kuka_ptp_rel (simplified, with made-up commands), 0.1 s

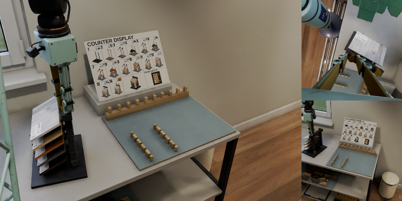R joints 28 10 119 0 51 -126, 514 -253 303, 0 1 -100, 99 15 0, 37. Torso joints 43. Base. Camera -311 -94 809, 73 -44 -53, -50 -86 2

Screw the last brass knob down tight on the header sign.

PTP_REL {A1 -0.09, A2 0.08, A3 -0.08, A4 -0.15, A5 0.08, A6 -8.64}
